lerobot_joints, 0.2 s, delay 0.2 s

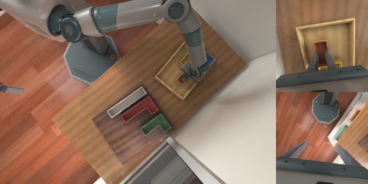R joints 95 18 -74 119 -76 103 -77, 442 -13 295, 0 0 -100, 0 100 0, 128. L joints 55 126 -113 85 -55 45 -77, -23 838 58, 0 0 -100, -28 -96 0, 27. Torso joints 688. Base. Camera 282 621 1128, -8 -2 -100, -40 92 1
{"right_j1.pos": 95.5, "right_j2.pos": 17.8, "right_j3.pos": -73.8, "right_j4.pos": 118.8, "right_j5.pos": -76.5, "right_j6.pos": 102.9, "right_j7.pos": -76.6, "right_grip.pos": 100, "left_j1.pos": 54.8, "left_j2.pos": 126.1, "left_j3.pos": -112.6, "left_j4.pos": 84.7, "left_j5.pos": -54.5, "left_j6.pos": 44.6, "left_j7.pos": -77.4, "left_grip.pos": 21, "t1.pos": 687.6, "forward.pos": 0.0, "left.pos": 0.0, "turn_left.pos": 0.0}

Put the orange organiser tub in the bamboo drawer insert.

{"right_j1.pos": 95.5, "right_j2.pos": 17.8, "right_j3.pos": -73.8, "right_j4.pos": 118.8, "right_j5.pos": -76.5, "right_j6.pos": 102.9, "right_j7.pos": -76.6, "right_grip.pos": 100, "left_j1.pos": 56.1, "left_j2.pos": 124.7, "left_j3.pos": -115.0, "left_j4.pos": 84.0, "left_j5.pos": -54.5, "left_j6.pos": 43.0, "left_j7.pos": -77.4, "left_grip.pos": 23, "t1.pos": 687.7, "forward.pos": 0.0, "left.pos": 0.0, "turn_left.pos": 0.0}
